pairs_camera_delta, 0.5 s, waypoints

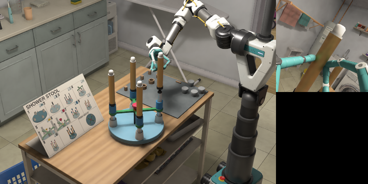R 111 -125 2070, 5 54 -84, -100 2 -5, 21, tips 0 -23 197, 3 13 195, -4 13 195. Base. Camera 1383, 0 -84 -54

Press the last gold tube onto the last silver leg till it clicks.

position x=-1 y=+5 z=+2 rotation rx=+0.0 ry=-0.1 rz=+0.1 grip=+24 thumb thumb_x=+0 thumb_y=+43 thumb_z=-17 index index_x=-32 index_y=-31 index_z=-24 middle middle_x=+33 middle_y=-30 middle_z=-23 | base forward=+0 left=+0 turn_left=+0.0
